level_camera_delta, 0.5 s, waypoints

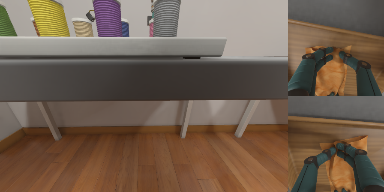R 61 -19 507, 0 100 -2, 14 -2 -99, 0, tips 0 -9 145, 12 9 146, -12 9 146. L -138 -20 473, 1 100 -1, -14 2 99, 14, tips 0 16 145, 12 -15 147, -12 -15 147. Base. Head 0 23. Camera 3, 0 39 92, 100 0 0

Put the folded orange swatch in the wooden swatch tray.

R500501500501500500503t500498501i500501500m500501500 L499501504500501500486t500491500i500510500m500509500 E497499
